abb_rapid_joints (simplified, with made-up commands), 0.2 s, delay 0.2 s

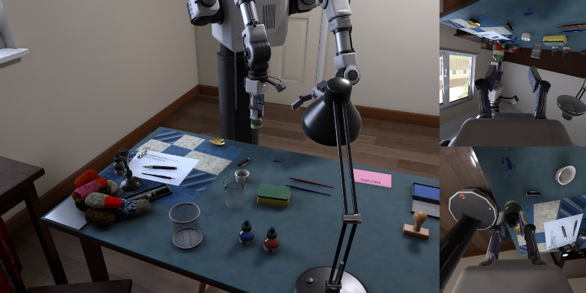R joints 125 -4 91 3 -35 149, 599 -221 172, -1 -1 -100, 53 -85 0, 24. L joints 107 -13 79 97 -63 -141, 628 -59 164, 11 -91 -40, 98 17 -13, 62. Torso joints 679. Camera 1701 -728 734, -82 27 -50, 34 94 -4
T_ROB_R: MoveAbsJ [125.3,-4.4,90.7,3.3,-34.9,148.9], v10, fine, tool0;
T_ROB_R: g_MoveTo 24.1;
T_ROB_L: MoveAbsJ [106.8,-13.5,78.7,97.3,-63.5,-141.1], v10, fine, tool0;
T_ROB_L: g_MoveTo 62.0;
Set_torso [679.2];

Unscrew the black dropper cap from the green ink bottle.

T_ROB_R: MoveAbsJ [124.0,-12.1,85.9,11.2,-38.1,161.0], v200, fine, tool0;
T_ROB_R: g_MoveTo 0.0;
T_ROB_L: MoveAbsJ [97.2,-15.5,65.6,95.3,-71.4,-146.5], v300, fine, tool0;
